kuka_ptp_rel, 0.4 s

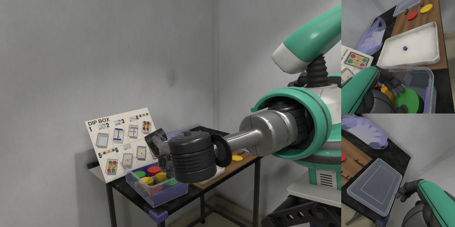R joints -31 57 64 140 74 -85 18, 354 -386 998, 1 -1 -100, 100 1 1, 66, tips 15 6 125, 24 88 126, 6 87 126, -10 40 66, -22 39 60. L joints 84 82 -88 109 106 -48 -37, 462 292 862, -2 1 -100, -57 82 2, 23, tips 14 -29 124, 24 -68 126, 7 -66 126, -10 -40 66, -21 -39 60. Torso joints 224. Base. Camera -222 845 1341, 74 -62 -24, -65 -76 -5

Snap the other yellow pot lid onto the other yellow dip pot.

R: PTP_REL {A1 -0.03, A2 0.00, A3 -0.05, A4 0.01, A5 -0.05, A6 0.03, A7 0.01}
R: GRIP(66.3)
L: PTP_REL {A1 0.52, A2 0.28, A3 0.68, A4 0.30, A5 0.21, A6 -1.07, A7 0.43}
L: GRIP(30.9)
L: SET_thumb({thumb_x 0.9, thumb_y 6.8, thumb_z -0.2})
L: SET_index({index_x 0.0, index_y -3.7, index_z -0.1})
L: SET_middle({middle_x 0.0, middle_y -5.8, middle_z 0.6})
